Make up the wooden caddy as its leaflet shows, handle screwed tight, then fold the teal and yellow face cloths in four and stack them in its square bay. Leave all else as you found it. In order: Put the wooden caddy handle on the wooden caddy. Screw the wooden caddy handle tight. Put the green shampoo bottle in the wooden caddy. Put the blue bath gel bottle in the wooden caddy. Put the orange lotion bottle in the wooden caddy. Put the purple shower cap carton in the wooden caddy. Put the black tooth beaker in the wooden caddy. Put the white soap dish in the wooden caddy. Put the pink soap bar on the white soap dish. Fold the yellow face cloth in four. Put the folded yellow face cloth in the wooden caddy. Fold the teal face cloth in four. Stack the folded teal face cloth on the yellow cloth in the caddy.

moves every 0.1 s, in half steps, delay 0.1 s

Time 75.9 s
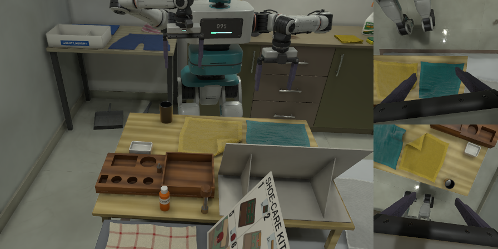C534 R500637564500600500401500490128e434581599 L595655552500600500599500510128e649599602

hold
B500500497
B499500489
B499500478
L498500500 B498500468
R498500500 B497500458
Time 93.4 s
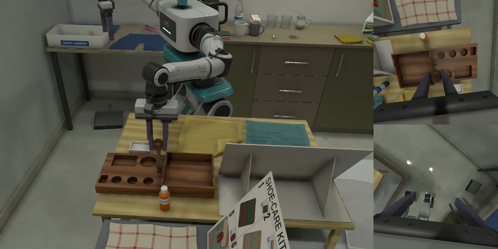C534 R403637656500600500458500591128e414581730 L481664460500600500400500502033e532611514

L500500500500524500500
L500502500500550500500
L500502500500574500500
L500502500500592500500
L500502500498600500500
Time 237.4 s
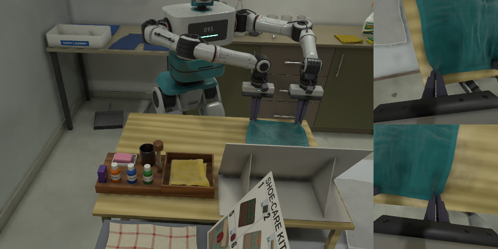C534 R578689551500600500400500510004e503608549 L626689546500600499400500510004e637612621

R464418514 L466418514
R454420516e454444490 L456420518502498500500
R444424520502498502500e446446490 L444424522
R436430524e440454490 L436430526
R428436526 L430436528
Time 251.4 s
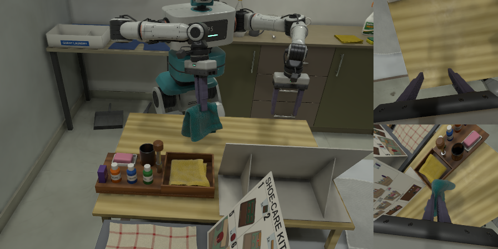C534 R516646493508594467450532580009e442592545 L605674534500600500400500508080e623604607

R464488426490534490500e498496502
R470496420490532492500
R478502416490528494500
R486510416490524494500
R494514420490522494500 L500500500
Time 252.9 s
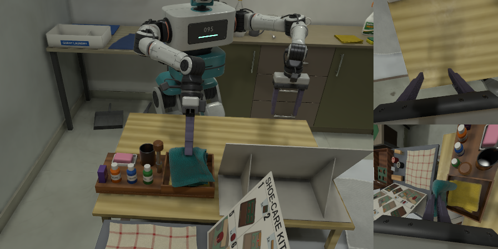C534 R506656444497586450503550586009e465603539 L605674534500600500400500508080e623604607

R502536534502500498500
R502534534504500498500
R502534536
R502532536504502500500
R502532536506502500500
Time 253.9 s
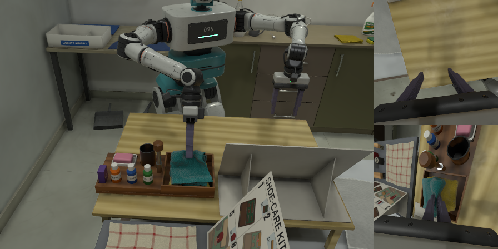C534 R507676464498590457504543590009e449606540 L605674534500600500400500508080e623604607

R502522532510500500517
R500514520
hold
hold
hold
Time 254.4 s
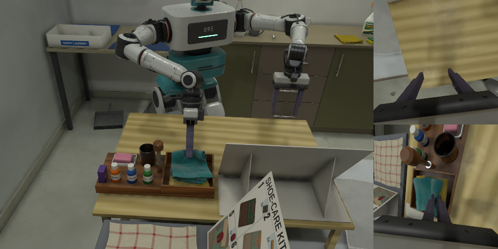C534 R507680470498592461503539592009e448606540 L605674534500600500400500508080e623604607

hold
hold
hold
hold
R500480500
R500456502500500500540
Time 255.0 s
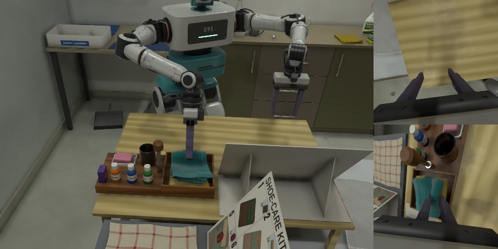C534 R507678470498592462504538592026e448606540 L605674534500600500400500508080e623604607

R502434512500500500540
R504426526500500500540
R510442556500500500540
R514466584502500500533
R514478594
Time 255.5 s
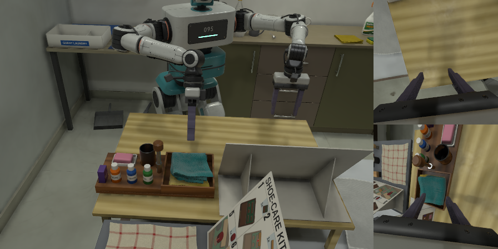C534 R509663482499592462504538592066e443599542 L605674534500600500400500508080e623604607

R516482596e482476512
R516484598
R516486598
R514486592
R514486586
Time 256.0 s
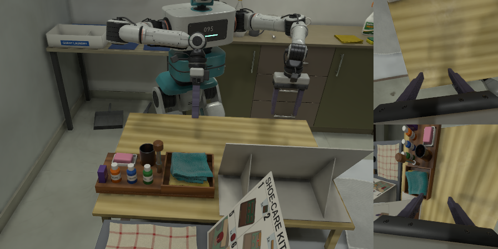C534 R513658508499592462504538592080e440593545 L605674534500600500400500508080e623604607

R512490566
R506494544
R504498522
hold
R500500500
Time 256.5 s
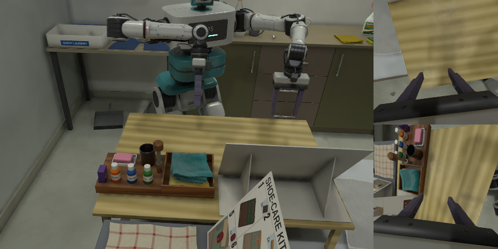C534 R515656519498593462504538592080e440591545 L605674534500600500400500508080e623604607

R500500500
hold
hold
hold
hold
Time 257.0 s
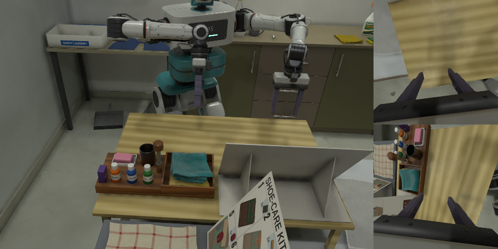C534 R515656519498593462504538593080e441591545 L605674534500600500400500508080e623604607

hold
hold
hold
hold
hold
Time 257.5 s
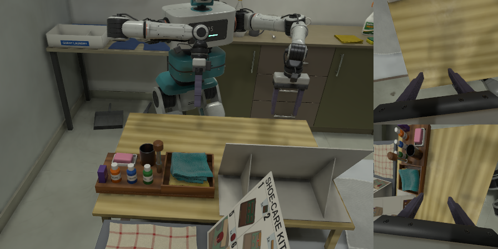C534 R515656519498593463504538593080e441591545 L605674534500600500400500508080e623604607

done
